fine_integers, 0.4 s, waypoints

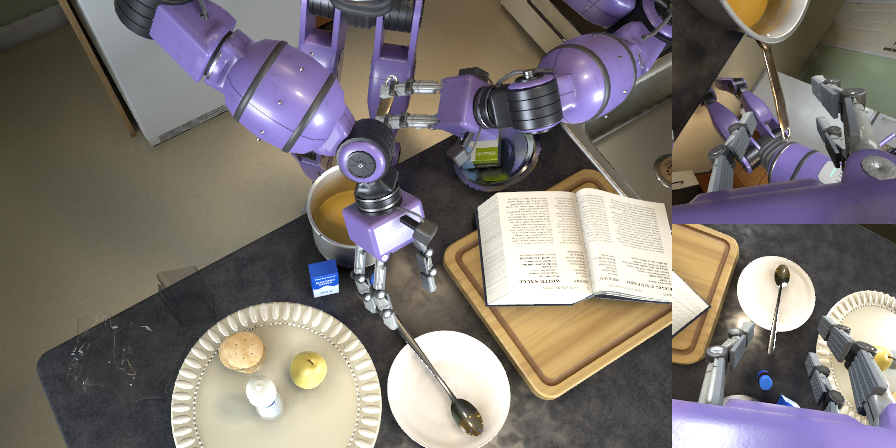R 630 235 165, 46 37 -81, 73 -67 11, 78. L 327 170 184, -19 -74 -65, 29 -67 68, 79. Camera 976 234 1154, -40 -12 -91, -25 97 -2
62963,23450,16468,-25948,-11892,-8985,7794,32701,17049,18415,22946,2480,-3707,7894

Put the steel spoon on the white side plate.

62582,23234,19532,-25394,-11504,-10505,8029,33574,20324,22340,22952,2496,-3698,9100
